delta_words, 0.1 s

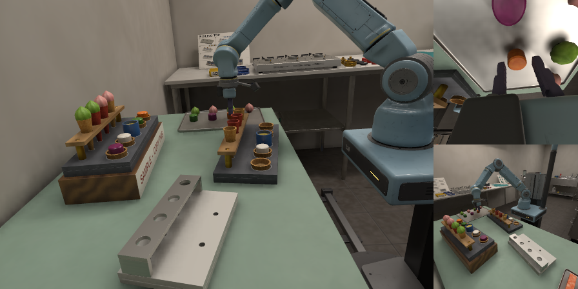R 28 289 1041, 0 100 -1, 4 1 100, 41. Base. Camera 1186, -3 37 93, 100 8 0

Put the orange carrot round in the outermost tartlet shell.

R down 6 away 2
